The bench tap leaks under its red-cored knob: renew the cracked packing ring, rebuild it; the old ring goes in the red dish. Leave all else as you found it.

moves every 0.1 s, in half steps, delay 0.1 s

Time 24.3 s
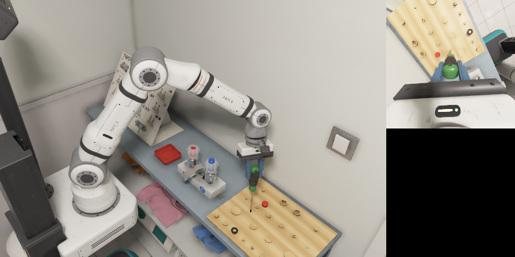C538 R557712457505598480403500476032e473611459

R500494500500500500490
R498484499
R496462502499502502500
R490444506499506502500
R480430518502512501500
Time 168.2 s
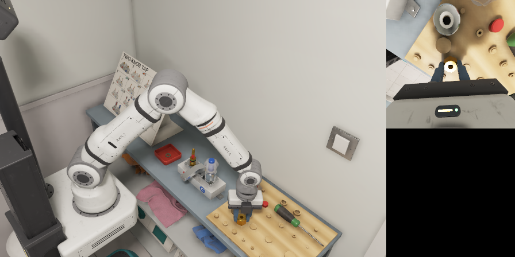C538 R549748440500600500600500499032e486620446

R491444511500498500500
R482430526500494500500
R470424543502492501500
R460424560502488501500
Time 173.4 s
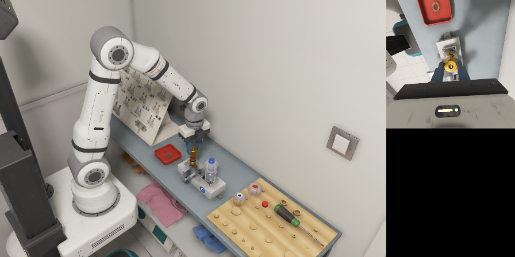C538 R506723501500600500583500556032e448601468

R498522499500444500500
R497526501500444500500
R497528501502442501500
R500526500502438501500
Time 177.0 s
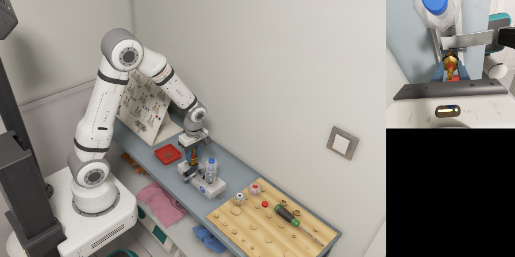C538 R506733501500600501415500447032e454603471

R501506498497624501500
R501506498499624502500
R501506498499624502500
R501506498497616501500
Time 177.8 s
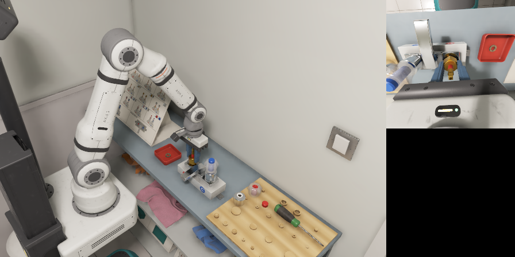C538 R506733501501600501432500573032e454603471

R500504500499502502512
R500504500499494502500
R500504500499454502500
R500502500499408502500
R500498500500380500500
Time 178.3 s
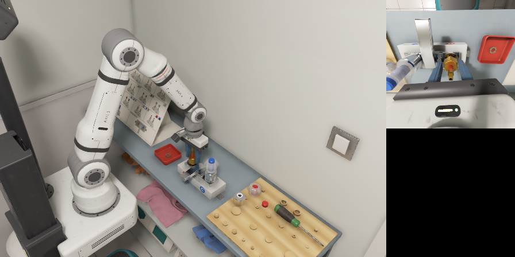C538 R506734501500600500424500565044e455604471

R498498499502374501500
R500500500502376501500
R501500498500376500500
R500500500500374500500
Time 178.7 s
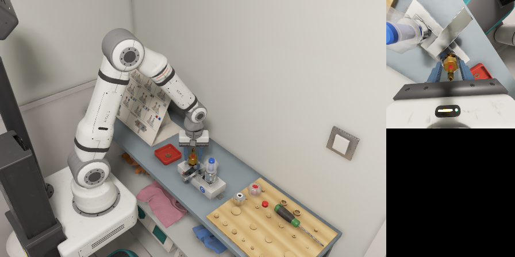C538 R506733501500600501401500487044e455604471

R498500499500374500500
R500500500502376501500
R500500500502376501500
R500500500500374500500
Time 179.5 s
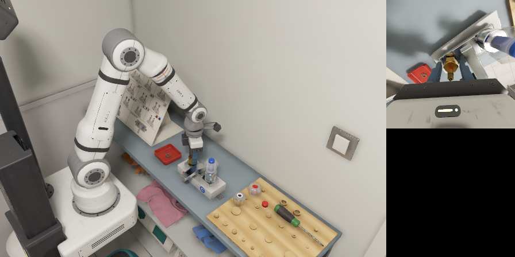C538 R506733501500600500530500405044e455604472

R500500500500374500500
R500500500500374500500
R500500500500374500500
R501498498500376500500
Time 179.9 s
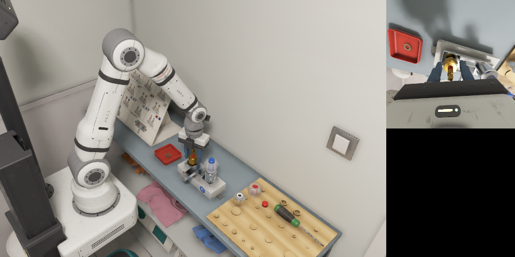C538 R506733501500600500593500462044e455604472

R500498500500376500500
R500500500502376501500
R500500500502374501500
R500500500500374500500
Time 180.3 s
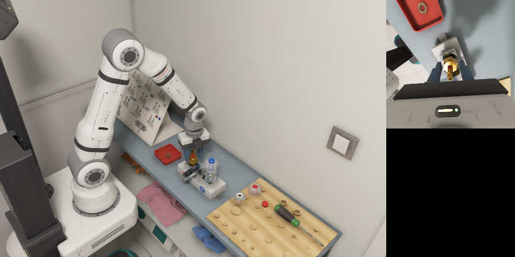C538 R506733501500600500589500546044e455604472

R500500500500382500500
R498500499500424500500
R501500498500468500460
R500500500500494500460
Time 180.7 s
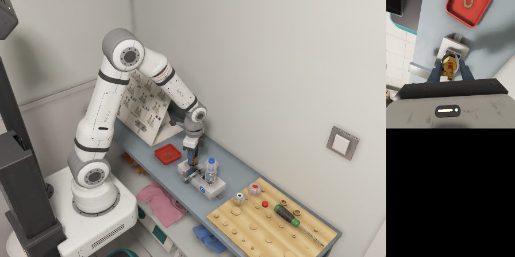C538 R506733501500600500533500595044e455604472

R500500500500500500460
hold
R500498500500500500466
hold
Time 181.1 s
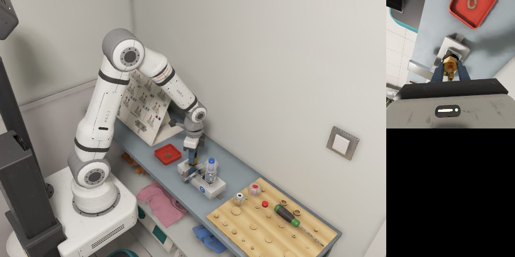C538 R506734501500600500530500595032e455604472

R500498500500508500500
R500498500500550500500
R500498500500594500500
R500498500500620500500
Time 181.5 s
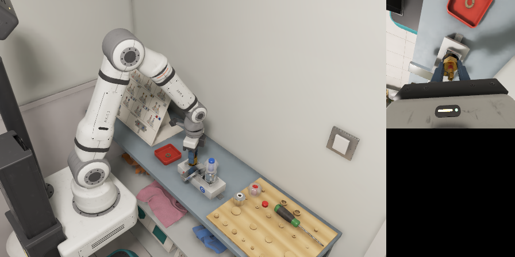C538 R506734501500600500541500591032e455604472

R500498500498624499500
R500498500498626499500
R502498501498626499500
R502498501498626499500
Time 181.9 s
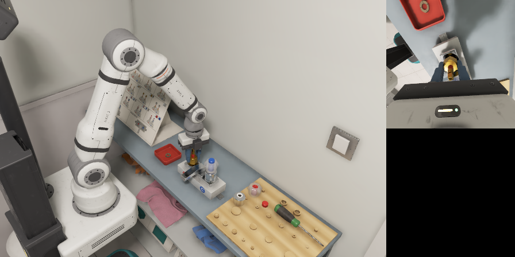C538 R506734501500600500596500529032e455604471

R502498501498624499500
R502498501497624501500
R502498501497624501500
R502498501497626501500
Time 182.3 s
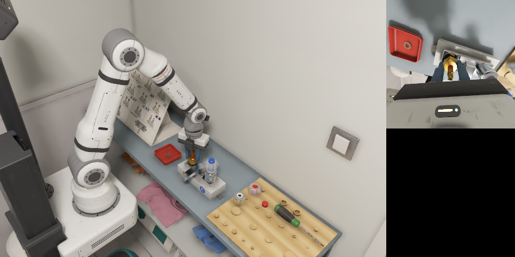C538 R506734501500600501584500446032e455604471

R502498501497626501500
R502498501497626501500
R502498501497624501500
R503498499498624499500
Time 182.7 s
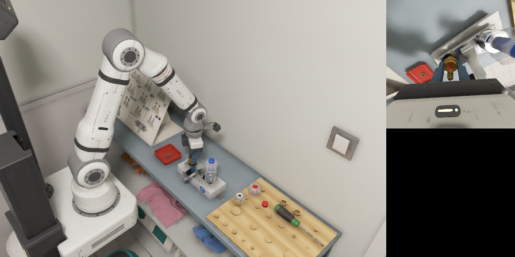C538 R506734501500600500512501401032e455604472

R503498499497626501500
R503498499497626501500
R503498499497626501500
R503498499497624501500
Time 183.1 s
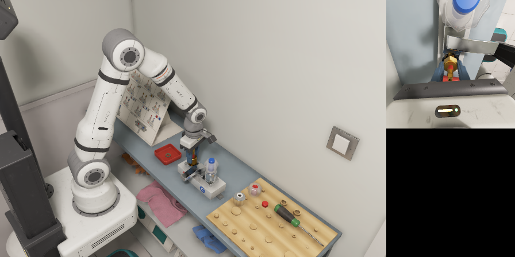C538 R506734501500600501440501420031e455604471

R503498499497624501500
R501498498497624501500
R501498498497626501500
R501498498497626501500
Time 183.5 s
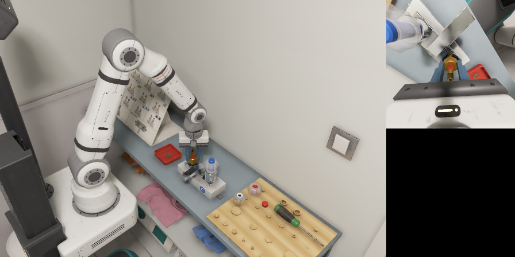C538 R506734501500600501400501494031e455603471

R501500498497618501500
R501498498499576502500
R501498498499532502500
hold
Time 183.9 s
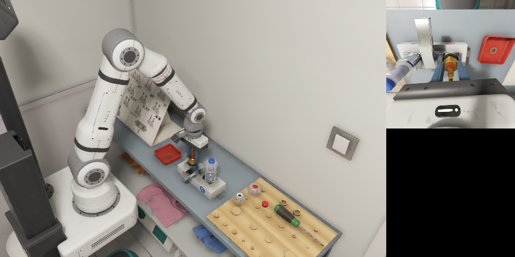C538 R506734501501600501431500572031e455603471

hold
R500500500500500500500
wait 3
R500500500500500500512
hold
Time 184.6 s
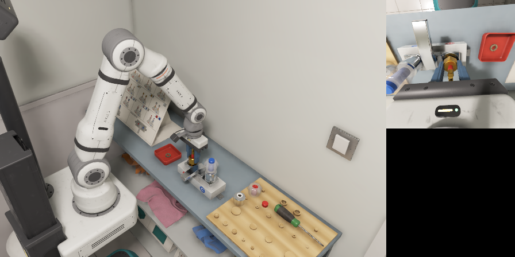C538 R506734501501600501433500574031e455603471

hold
hold
R500500500500496500500
R498498499499460502500
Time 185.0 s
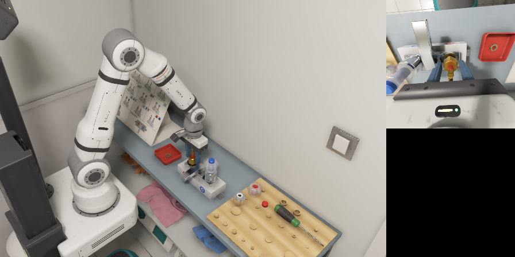C538 R506734501501600501433500574043e455604471

R500498500499414502500
R500498500499382502500
R500500500500374500500
R498500499502374501500
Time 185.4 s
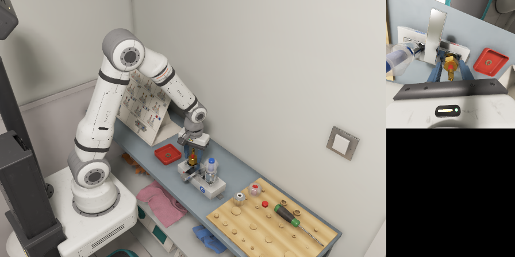C538 R506734501500600500406500534043e455604472

R498500499502376501500
R501500498500376500500
R500500500500374500500
R500500500502374501500
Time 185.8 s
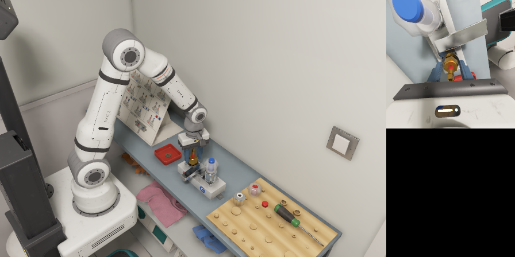C538 R506734501500600500413500450043e455604472

R500500500502376501500
R501500498500376500500
R500498500500374500500
R500498500500374500500
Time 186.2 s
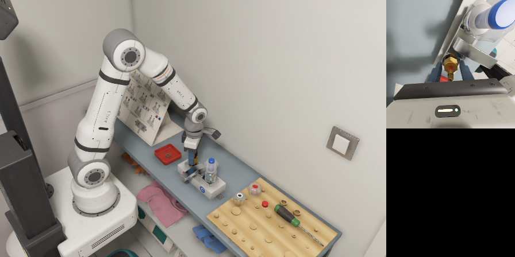C538 R506734501500600500483500402043e455604472

R500500500502374501500
R498500499500376500500
R500500500500376500500
R500500500500374500500
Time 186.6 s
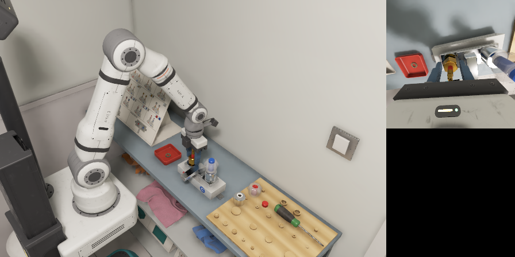C538 R506734501500600500565500424043e455604472

R500500500502374501500
R500500500502376501500
R500498500500376500500
R500500500500374500500
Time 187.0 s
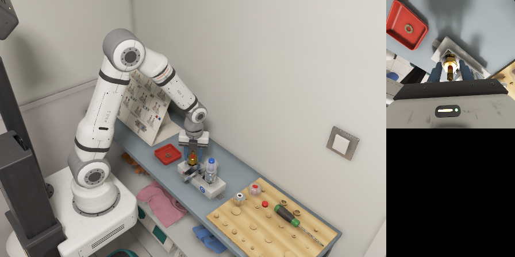C538 R506734501500600500600500500043e455604472

R500500500500374500500
R500500500502376501500
R500498500502378501500
R500498500500414500500
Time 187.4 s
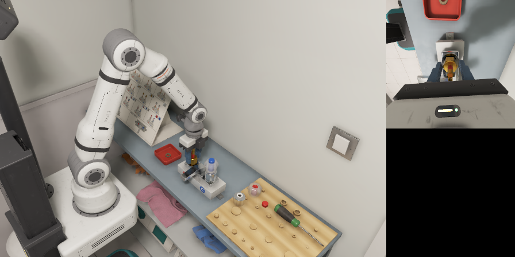C538 R506734501500600500564500577043e455604472

R500500500500460500460
R500500500500492500460
R501500498500500500460
R500500500501500498464
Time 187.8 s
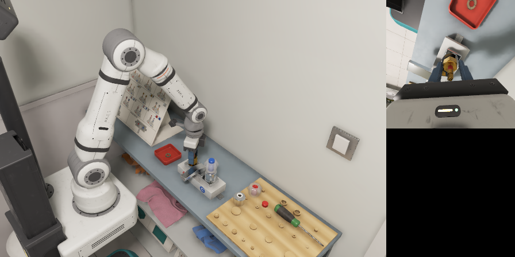C538 R506734501500600500530500595036e455604472

hold
hold
R500500500500504500500
R500500500500540500500
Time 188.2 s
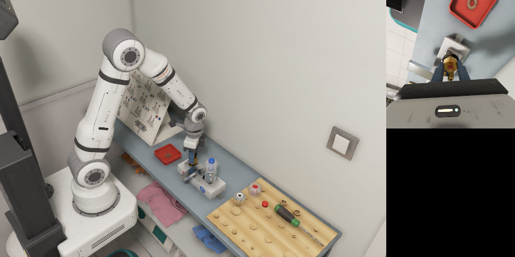C538 R506734501500600500530500595032e455604472

R500500500500586500500
R500500500500616500500
R500500500498624499500
R500500500498626499500
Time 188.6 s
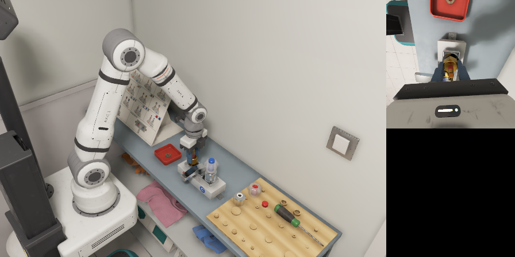C538 R506734501500600500571500570032e455604472

R500500500498626499500
R502500501498626499500
R502500501497624501500
R502500501497624501500
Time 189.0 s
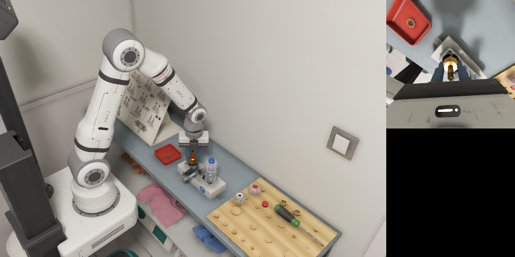C538 R506734501500600500600500501032e455604471

R502500501497624501500
R502500501497626501500
R502500501497626501500
R502500501497626501500
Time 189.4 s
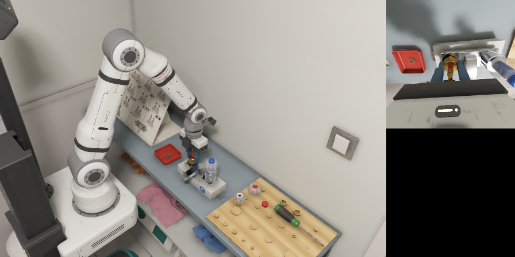C538 R506734501500600500557500418032e455604472

R502500501498626499500
R503500499498626499500
R503500499498624499500
R503500499497624501500
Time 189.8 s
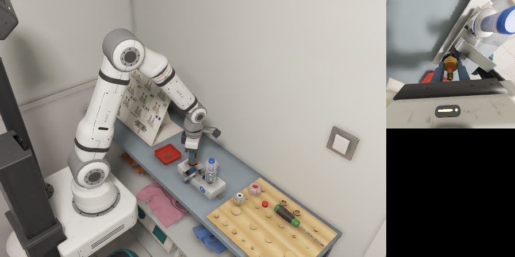C538 R506734501500600501473501404031e455604472

R503500499497624501500
R503500499497626501500
R503500499497626501500
R501500498497626501500
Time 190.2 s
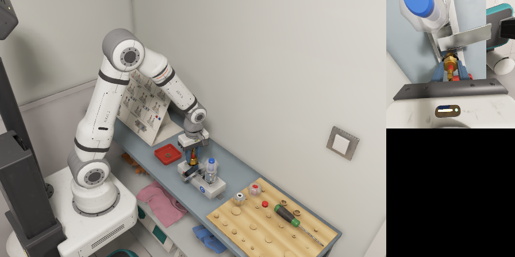C538 R506734501500600501409501459031e455604471

R501500498497624501500
R501500498497624501500
R501500498497622501500
R501500498499586502500
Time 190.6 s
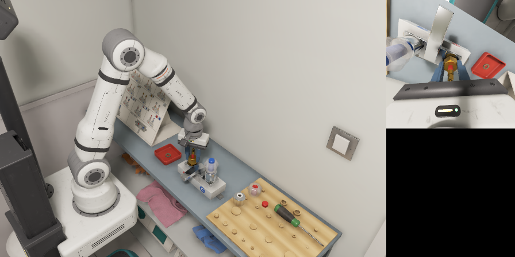C538 R506734501501600501410500543031e455604472

R501500498499540502500
hold
hold
R500500500499500502512
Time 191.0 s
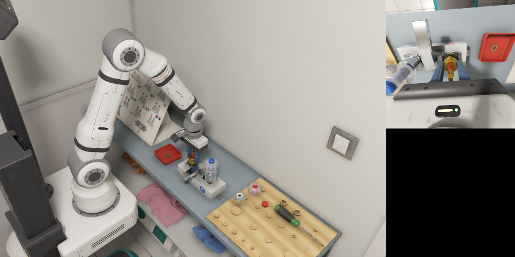C538 R506734501501600501433500574031e455604472

hold
hold
hold
R498498499499496502500
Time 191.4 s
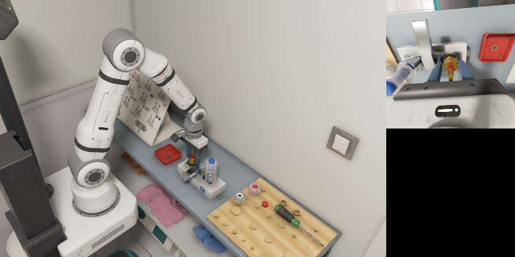C538 R506734501501600501433500574043e455604472

R498498499499464502500
R500500500500422500500
R500500500500396500500
R500500500502388501500
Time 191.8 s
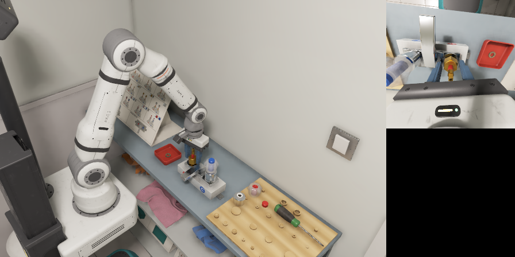C538 R506734501500600500422500563043e455604472

R500500500502388501500
R501500498502388501500
R498500499500388500500
R500500500500386500500
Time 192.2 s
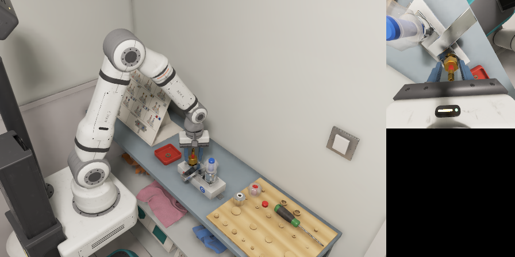C538 R506734501500600500402500481043e455604472

R500500500500386500500
R500500500502388501500
R498498499502388501500
R498498499500388500500
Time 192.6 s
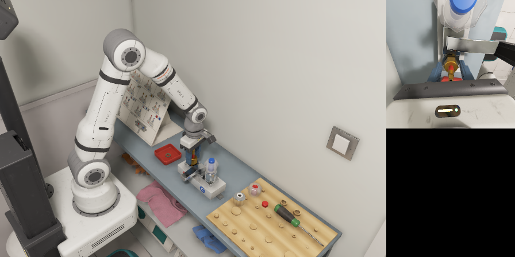C538 R506734501500600500444500417043e455604472

R500500500500388500500
R500500500500388500500
R500500500502388501500
R500500500502390501500
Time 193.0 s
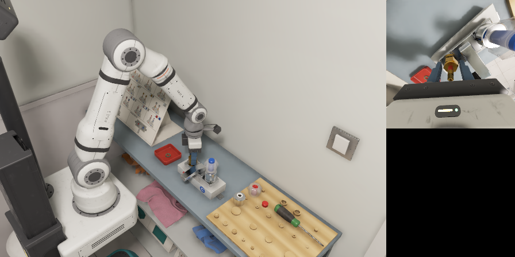C538 R506734501500600500519500402043e455604472

R500500500500422500500
R500500500500464500500
hold
R501500498500500500500
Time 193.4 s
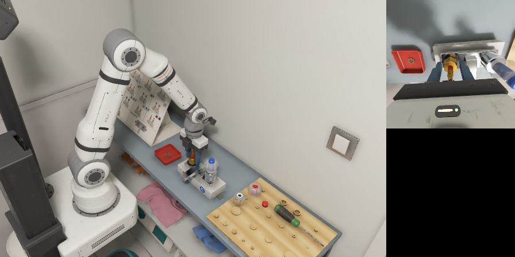C538 R506734501500600500567500426043e455604472

R501500498500500500460
R500500500500500500460
R500498500500500500460
R500498500500500500464
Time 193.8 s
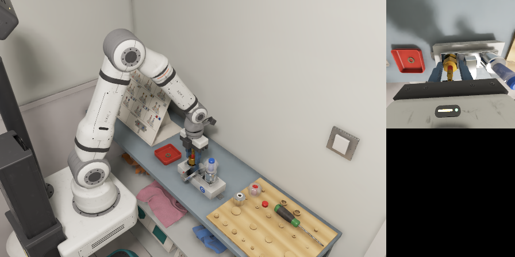C538 R506734501500600500568500426036e455604472

hold
hold
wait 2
R500498500498544499500
R500498500498586499500
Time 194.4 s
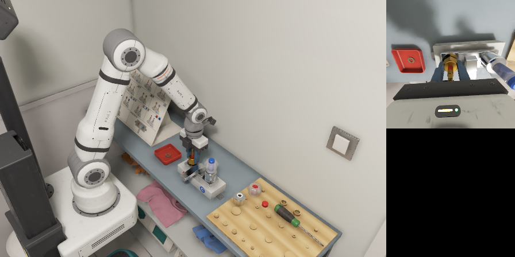C538 R506734501500600500568500426032e455604472

R500500500498608499500
R500500500498610499500
R500500500497610501500
R500500500497610501500
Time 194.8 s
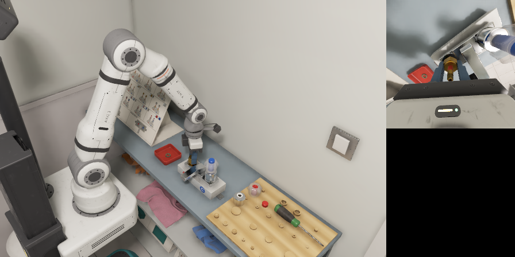C538 R506734501500600501518501402032e455604472

R500500500497610501500
R500500500497610501500
R500500500497610501500
R500500500497610501500
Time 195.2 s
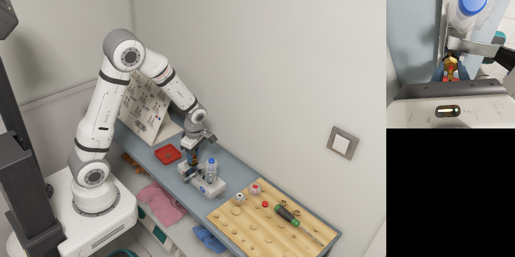C538 R506734501500600501436501423032e455604472

R500500500497610501500
R500500500497608501500
R502500501497592501500
R502498501497574501500
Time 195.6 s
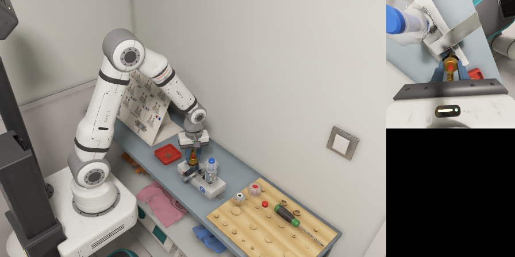C538 R506734501501600501401501488032e455604472

R502498501499554502500
R502498501499538502500
R502498501499526502500
R502498501499518502500
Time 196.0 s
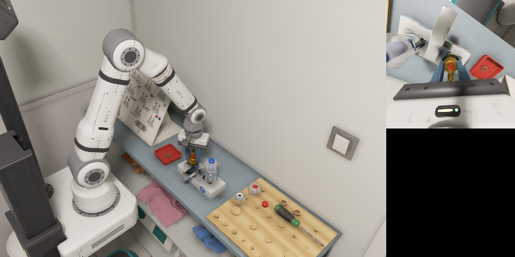C538 R506734501501600501404500529032e455604472

hold
hold
R502498501499500502500
hold
hold
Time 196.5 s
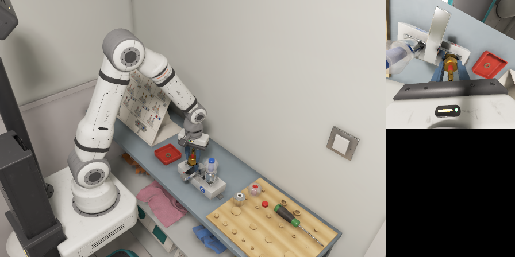C538 R506734501501600501407500537032e455604472

R502498501499514502500
R502498501499528502500
R502498501499524502500
hold
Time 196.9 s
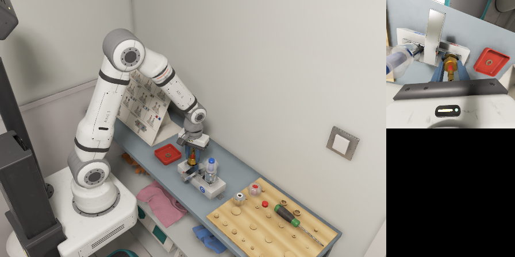C538 R506734501500600501412500548032e455604472

hold
R502498501500512500500
R502498501500520500500
R502498501500518500500
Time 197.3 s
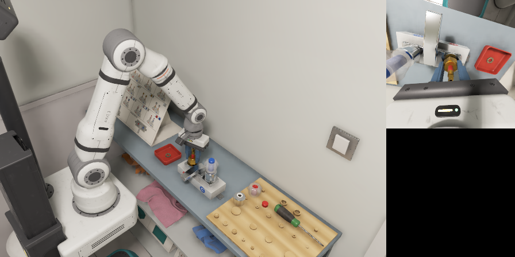C538 R506734501500600500414500551032e455604472

hold
hold
R502498501500504500512
hold
hold
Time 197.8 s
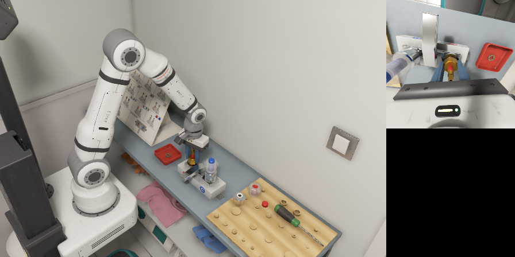C538 R506734501500600500418500557032e455604472

hold
hold
hold
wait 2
R498486499
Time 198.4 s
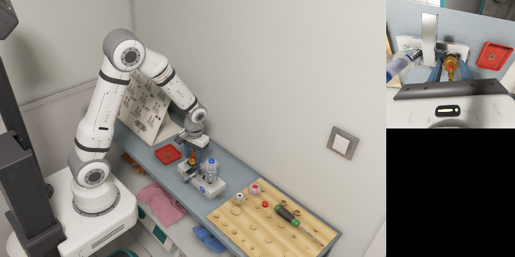C538 R506734501500600500419500558044e455604472

R500470500
R501440498500498500500
R504420498500494500500
R512414488500476500500
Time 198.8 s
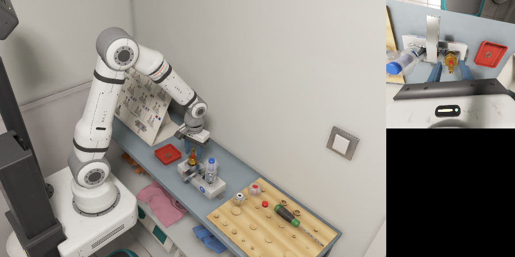C538 R506728501500600500418500558044e451602469

R521426480500456500509
R538450467499430502500
R549470457499408502500
R555484451500396500500
